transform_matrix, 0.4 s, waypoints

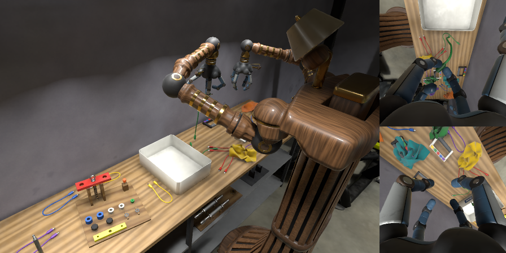R 644 -372 445, 0 0 -100, 0 100 0, 65, tips 0 -42 179, 42 0 179, 0 42 179, -42 0 179. L 621 6 517, 2 0 -100, 69 72 1, 162, tips 0 147 155, 15 0 179, 0 -34 132, -12 0 177. Base. Camera -285 1081 1170, 58 -61 -54, -70 -72 5
right matrix: -1.000 0.000 -0.002 0.644 0.000 1.000 0.001 -0.372 0.002 0.001 -1.000 0.445; gripper: 0.065; thumb: 0.000 -0.042 0.179; index: 0.042 0.000 0.179; middle: 0.000 0.042 0.179; ring: -0.042 0.000 0.179
left matrix: -0.724 0.689 0.015 0.621 0.689 0.724 -0.003 0.006 -0.013 0.008 -1.000 0.517; gripper: 0.162; thumb: 0.000 0.147 0.155; index: 0.015 0.000 0.179; middle: 0.000 -0.034 0.132; ring: -0.012 0.000 0.177
base: 0.000 0.000 0.000

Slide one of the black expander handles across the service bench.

right matrix: -1.000 0.000 -0.003 0.644 0.000 1.000 -0.001 -0.371 0.003 -0.001 -1.000 0.445; gripper: 0.066; thumb: 0.000 -0.043 0.179; index: 0.043 0.000 0.179; middle: 0.000 0.043 0.179; ring: -0.043 0.000 0.179
left matrix: -0.827 0.563 0.002 0.579 0.563 0.827 -0.002 0.106 -0.003 -0.001 -1.000 0.518; thumb: 0.000 0.148 0.154; index: 0.000 0.000 0.170; ring: 0.003 0.000 0.168
